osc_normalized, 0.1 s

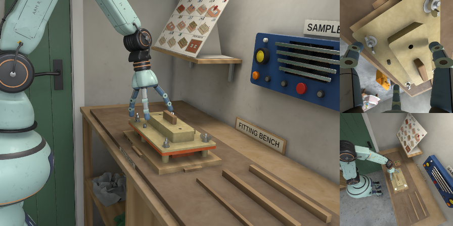R 410 -33 135, 13 -22 -97, 52 -82 25, 142, tips 0 -83 146, 71 41 147, -71 41 147. Base. Camera -24 -1071 475, 43 86 -29, 90 -43 6

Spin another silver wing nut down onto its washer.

[0.025, 0.019, -0.001, 0.000, 0.000, 0.000, -1.00, 0.000, 0.000, 0.000, 0.000, 0.000, 0.000, 0.000, 0.000, 0.000, 0.000, 0.000, 0.000]
